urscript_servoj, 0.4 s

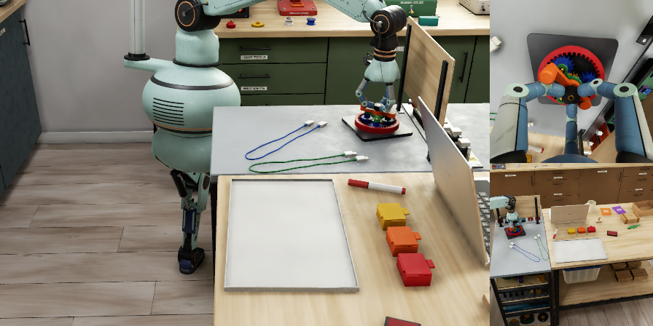R joints 105 62 49 9 72 -31, -197 -662 941, 0 0 -100, 23 -97 0, 22, tips 0 -19 132, 17 9 132, -16 10 132. Torso joints 262. Base. Camera -1771 -955 1621, 80 36 -48, 41 -91 0
servoj([1.8338, 1.0744, 0.8502, 0.1487, 1.2533, -0.5392])
rq_move(216)
set_thumb([0.000, -0.019, 0.132])
set_index([0.017, 0.009, 0.132])
set_middle([-0.016, 0.010, 0.132])
set_torso([0.262])
set_base([0.000, 0.000, 0.0000])

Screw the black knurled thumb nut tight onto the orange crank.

servoj([1.8355, 1.0725, 0.8524, 0.1465, 1.2484, 0.3191])
rq_move(242)
set_thumb([0.000, -0.015, 0.129])
set_index([0.007, 0.006, 0.127])
set_middle([-0.009, 0.003, 0.127])
set_base([0.000, 0.000, -0.0001])
